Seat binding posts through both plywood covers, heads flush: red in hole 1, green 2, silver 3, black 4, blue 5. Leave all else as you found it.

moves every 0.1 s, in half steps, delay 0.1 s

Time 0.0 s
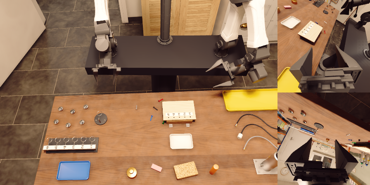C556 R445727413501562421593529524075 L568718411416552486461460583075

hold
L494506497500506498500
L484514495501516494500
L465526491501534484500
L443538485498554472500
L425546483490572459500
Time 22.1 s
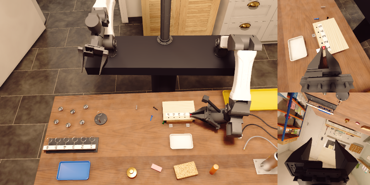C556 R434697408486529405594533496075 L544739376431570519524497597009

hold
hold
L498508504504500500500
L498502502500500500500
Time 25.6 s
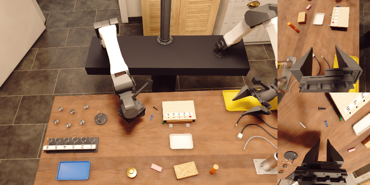C556 R492736376516598491570482431022 L592720374434571475473509596074

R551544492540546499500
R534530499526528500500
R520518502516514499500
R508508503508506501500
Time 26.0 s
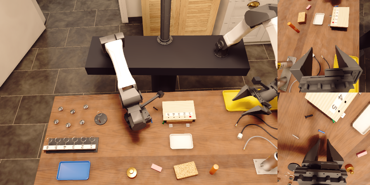C556 R499742373516599503554494416022 L592720374434571475473509596074

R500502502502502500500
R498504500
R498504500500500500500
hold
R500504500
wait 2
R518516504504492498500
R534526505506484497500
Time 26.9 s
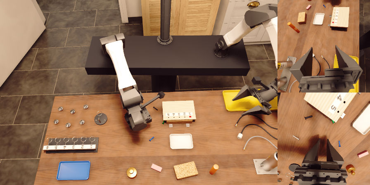C556 R499742373516599504552495415022 L592720374434571475473509596074

R554540503506476495500
R572552502505472494500
R574554506506472495500
R564546508505476494500
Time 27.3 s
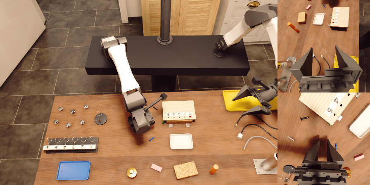C556 R504745371517599504558494419022 L592720374434571475473509596074

R544532504
R522520502
R506508499502496500500
R497502494500500500500
